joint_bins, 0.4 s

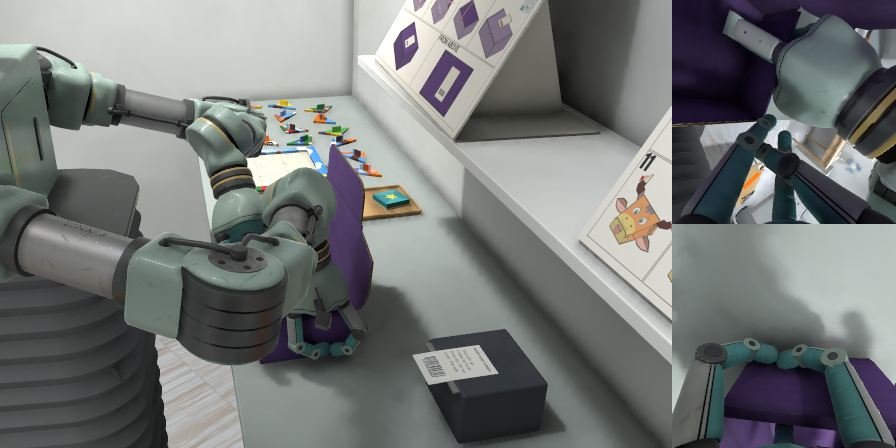R joints 82 32 -93 109 -139 102 76, 487 -120 769, 14 -1 -99, -87 47 -13, 10, tips 0 -17 131, 1 -1 131, -18 11 132. L joints 69 18 -75 124 -147 83 49, 406 -118 868, 21 -65 -73, 81 -30 51, 29, tips 0 -33 130, 13 -12 155, -15 -8 155. Torso joints 255. Base. Camera 381 -949 1386, 13 89 -44, 99 -14 1

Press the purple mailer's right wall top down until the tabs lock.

128 128 128 128 128 128 128 0 128 138 121 116 121 116 141 121 119 128 129 128 128 128 128 128 53 128 128 128 128 128 128 128 128 128 128 128 128 128
